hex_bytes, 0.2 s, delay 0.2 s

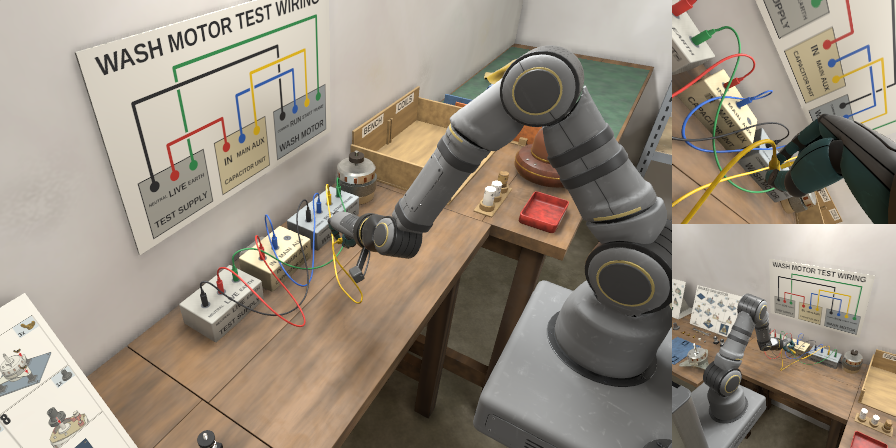R 7 621 785, -5 87 50, -67 -40 62, 2, tips 12 28 104, 13 49 106, 5 37 57. Base. Camera 742, 0 60 80, 100 0 0

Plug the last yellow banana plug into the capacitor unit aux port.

8158747AF83C90CAA4FFF800800800800800800800800800800800800
